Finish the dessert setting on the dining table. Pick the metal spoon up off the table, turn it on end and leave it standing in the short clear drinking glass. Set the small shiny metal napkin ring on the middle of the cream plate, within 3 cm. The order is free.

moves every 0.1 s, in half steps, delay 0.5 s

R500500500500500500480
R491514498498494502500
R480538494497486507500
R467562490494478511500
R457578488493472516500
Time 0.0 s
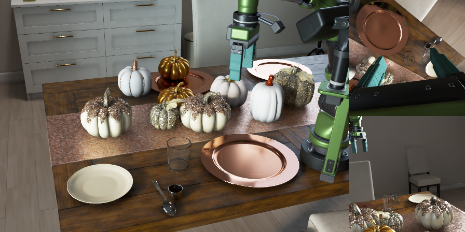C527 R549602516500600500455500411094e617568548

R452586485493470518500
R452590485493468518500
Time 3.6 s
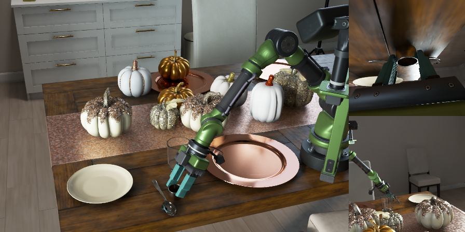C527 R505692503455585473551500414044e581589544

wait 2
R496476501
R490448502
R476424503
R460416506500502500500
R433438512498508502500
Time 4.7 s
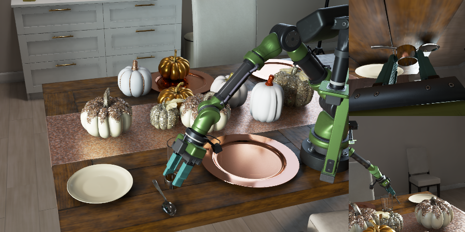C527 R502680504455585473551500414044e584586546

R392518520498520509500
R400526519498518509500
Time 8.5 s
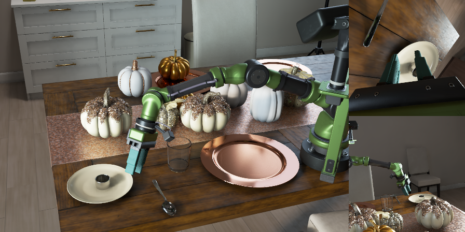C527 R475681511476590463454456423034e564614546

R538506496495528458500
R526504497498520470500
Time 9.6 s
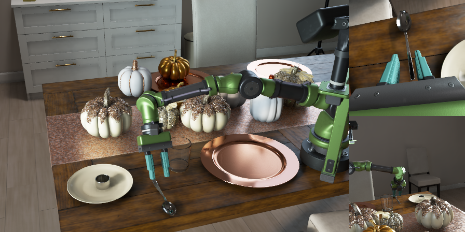C527 R494684509517585450405500468034e561623547

R499524496500500500466
R499514496
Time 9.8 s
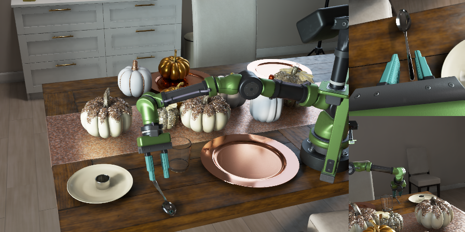C527 R494686508517585450405500468034e561624547

hold
R500502500
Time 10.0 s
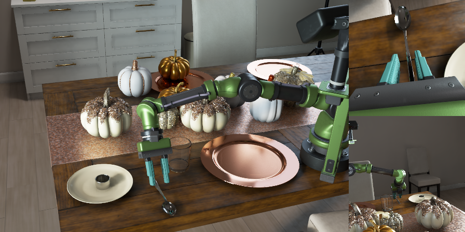C527 R494690508517585450405500468034e560626547

hold
hold
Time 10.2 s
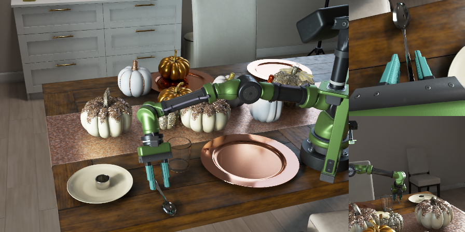C527 R495693507517585450405500468034e560627546

R502478498506500501500
R503450493513500503500
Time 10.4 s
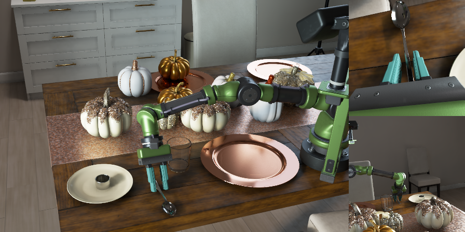C527 R494694507517585450405500468020e560629546

R504422489518500507500
R507408493522502506500
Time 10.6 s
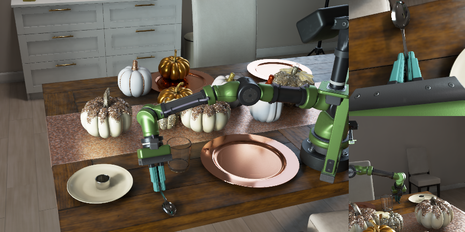C527 R494694506517585450405500468009e560629546

R511404516526508505500
R517410543527514505500
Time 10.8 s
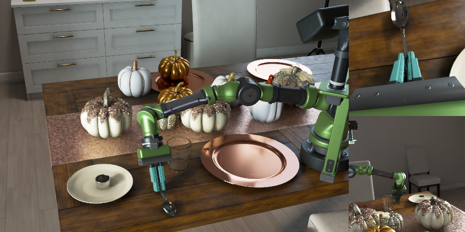C527 R494694507517585450405500468009e560629546

R522420565529520502500
R524428579533524501500
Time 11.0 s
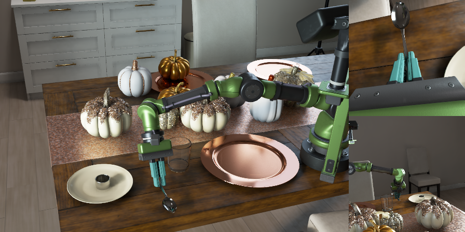C527 R495687506515588455405500468009e561624544

R526434587535526501500
R529440590537526501500
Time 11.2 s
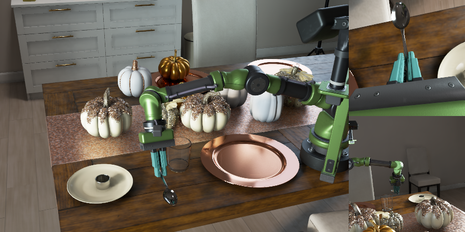C527 R496677505513592463405501469009e564617542

R530450588537526501500
R530456586537528501500
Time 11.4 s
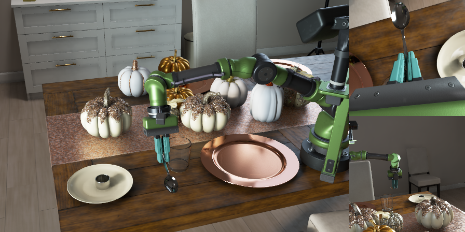C527 R498667511509596472403502476009e568608540

R529464582537528501500
R527470574535526501500
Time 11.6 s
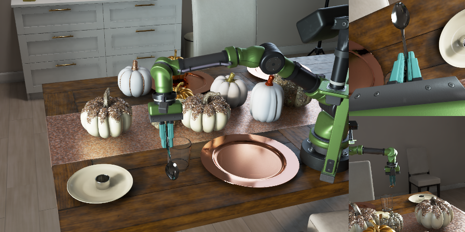C527 R500660520506599484401503485009e573600540

R520480555527520501500
R514486536518514500500
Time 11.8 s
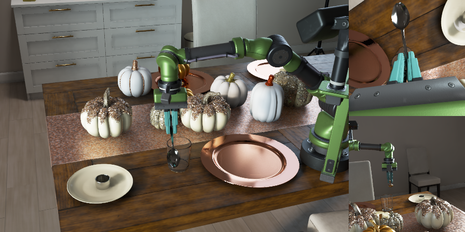C527 R503654530504600497400504496009e577594540

R506494519
R501498506
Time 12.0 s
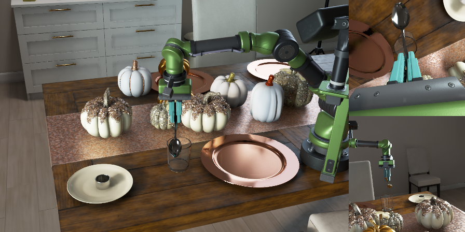C527 R506649539504599510400503507009e581590539

hold
hold
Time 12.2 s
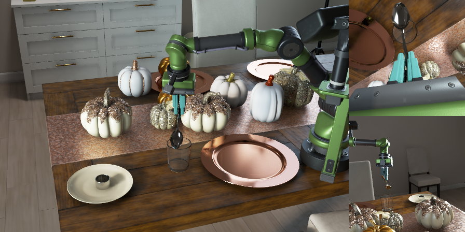C527 R509646547504598522401501516009e584587538

hold
R500496502508500498500
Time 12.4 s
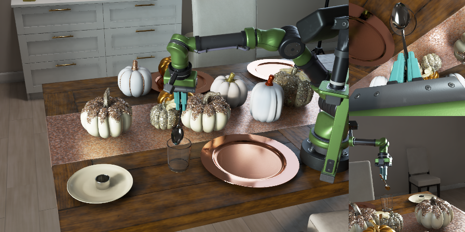C527 R510645550505596527402500521009e585587538

R501492506516500497500
R502490508524500495500
R502490510529500494500
R502498508529498494500
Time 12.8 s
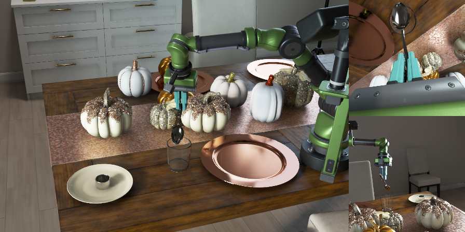C527 R510645550506596527402500521009e585587538

R501512506527498492500e488520482
R500532502523500493500e484520493
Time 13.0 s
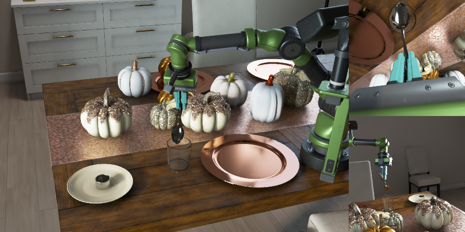C527 R510644550506595531402500521009e585587537

R499550496518500496500e484520493
R499556494512500498500e487520488
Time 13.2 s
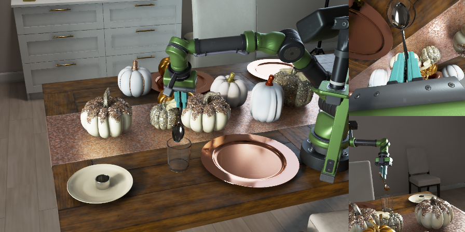C527 R511643551508592539402500521009e584589535

R499554494508500498500e488518492
R500552498e488512502
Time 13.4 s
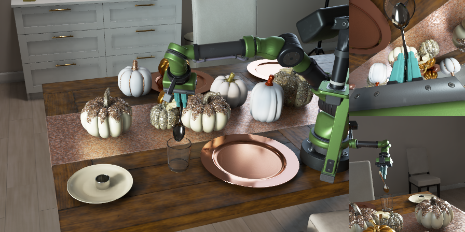C527 R511643552510587549402500520009e583591532

R500546500502500500500e491508506
R500540502
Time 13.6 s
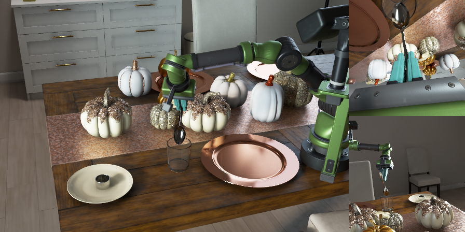C527 R511648552512582556402500520009e581593531

R500532502
R500520500
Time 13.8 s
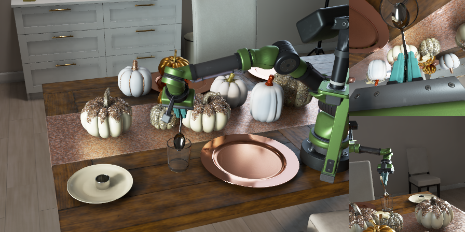C527 R511654552512579559402500520009e580595530

R500508500500500500533
hold
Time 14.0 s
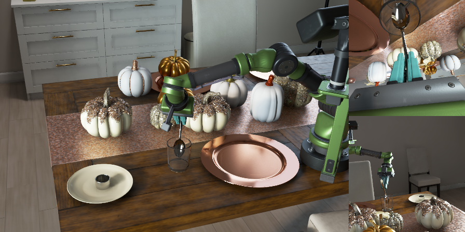C527 R511659552513579560402500520009e579597530

hold
hold
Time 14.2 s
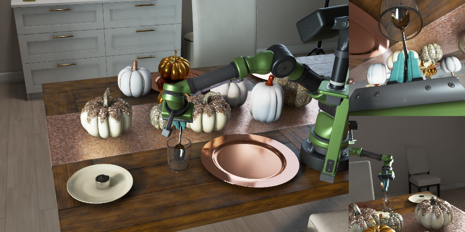C527 R511663552513578561402500520009e578598530

hold
hold
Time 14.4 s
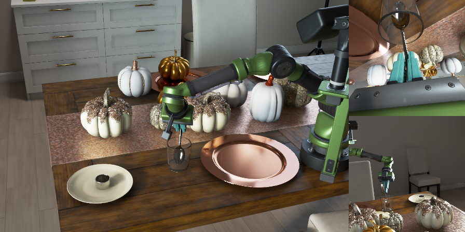C527 R511665552513578561402500520009e577599530

hold
hold
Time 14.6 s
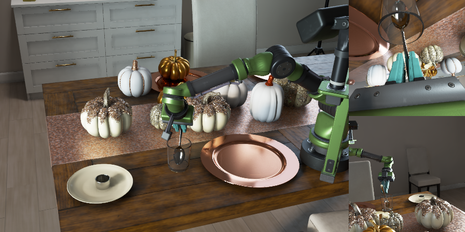C527 R511665552513578561402500520020e577599530

R498484488500500500503
R495466475
